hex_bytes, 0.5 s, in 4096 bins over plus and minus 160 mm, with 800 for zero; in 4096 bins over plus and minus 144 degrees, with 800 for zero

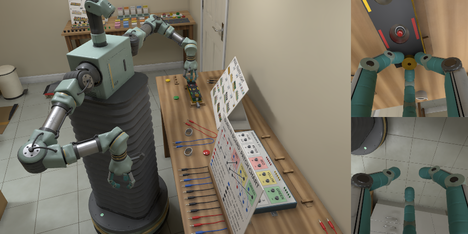R -254 908 801, -2 100 -1, -9 -2 -100, 35, tips 0 -25 147, 22 13 147, -22 13 147. L 69 943 1751, 0 100 -1, -94 0 -35, 21, tips 0 18 146, 16 -9 147, -16 -9 147. Base. Camera 1016, -2 58 81, 100 4 0

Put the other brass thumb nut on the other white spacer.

800800800800800800C0B8008008008008008008008008007FE7F67F780280350AC8E80083D8038387E18037D47D8805800800800
